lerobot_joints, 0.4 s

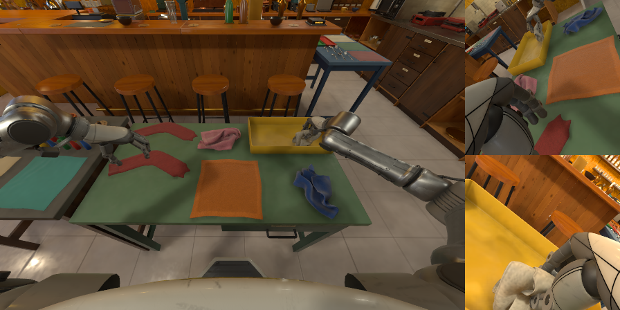R joints 33 61 -43 102 32 -50 50, 705 -375 881, 17 1 -98, 98 6 17, 15, tips 17 42 135, 25 68 136, 6 78 134, -12 68 131. L joints 9 87 -5 134 99 -59 -16, 459 342 1002, 1 0 -100, -50 87 0, 69, tips 12 -8 134, 25 -94 135, 7 -93 135, -11 -94 131. Torso joints 720. Base. Head 0 50. Camera 125 0 1416, 65 0 -76, 0 -100 0
{"right_j1.pos": 32.6, "right_j2.pos": 60.9, "right_j3.pos": -43.3, "right_j4.pos": 101.9, "right_j5.pos": 32.3, "right_j6.pos": -50.4, "right_j7.pos": 49.8, "right_grip.pos": 14, "right_thumb_x.pos": 17.1, "right_thumb_y.pos": 42.1, "right_thumb_z.pos": 134.6, "right_index_x.pos": 25.3, "right_index_y.pos": 68.3, "right_index_z.pos": 136.4, "right_middle_x.pos": 6.3, "right_middle_y.pos": 77.9, "right_middle_z.pos": 134.3, "right_ring_x.pos": -11.6, "right_ring_y.pos": 68.1, "right_ring_z.pos": 130.7, "left_j1.pos": 8.6, "left_j2.pos": 86.6, "left_j3.pos": -5.0, "left_j4.pos": 134.1, "left_j5.pos": 99.0, "left_j6.pos": -58.6, "left_j7.pos": -15.5, "left_grip.pos": 67, "left_thumb_x.pos": 11.6, "left_thumb_y.pos": -8.1, "left_thumb_z.pos": 134.1, "left_index_x.pos": 25.0, "left_index_y.pos": -93.7, "left_index_z.pos": 135.5, "left_middle_x.pos": 6.6, "left_middle_y.pos": -93.4, "left_middle_z.pos": 135.4, "left_ring_x.pos": -11.5, "left_ring_y.pos": -94.2, "left_ring_z.pos": 131.4, "t1.pos": 720.0, "forward.pos": 0.0, "left.pos": 0.0, "turn_left.pos": 0.0, "pan.pos": -0.1, "tilt.pos": 49.9}

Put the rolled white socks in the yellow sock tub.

{"right_j1.pos": 40.4, "right_j2.pos": 60.6, "right_j3.pos": -48.6, "right_j4.pos": 96.9, "right_j5.pos": 45.6, "right_j6.pos": -56.4, "right_j7.pos": 44.2, "right_grip.pos": 0, "right_thumb_x.pos": 19.2, "right_thumb_y.pos": 60.2, "right_thumb_z.pos": 128.3, "right_index_x.pos": 22.9, "right_index_y.pos": 52.9, "right_index_z.pos": 131.5, "right_middle_x.pos": 6.3, "right_middle_y.pos": 78.5, "right_middle_z.pos": 134.3, "right_ring_x.pos": -11.5, "right_ring_y.pos": 67.2, "right_ring_z.pos": 130.9, "left_j1.pos": 8.6, "left_j2.pos": 86.6, "left_j3.pos": -5.1, "left_j4.pos": 134.1, "left_j5.pos": 98.9, "left_j6.pos": -58.6, "left_j7.pos": -15.5, "left_grip.pos": 67, "left_thumb_x.pos": 11.4, "left_thumb_y.pos": -7.7, "left_thumb_z.pos": 134.0, "left_index_x.pos": 25.0, "left_index_y.pos": -94.1, "left_index_z.pos": 135.5, "left_middle_x.pos": 6.5, "left_middle_y.pos": -93.3, "left_middle_z.pos": 135.5, "left_ring_x.pos": -11.4, "left_ring_y.pos": -94.7, "left_ring_z.pos": 131.3, "t1.pos": 720.3, "forward.pos": 0.2, "left.pos": 0.2, "turn_left.pos": 0.0, "pan.pos": -0.1, "tilt.pos": 49.9}
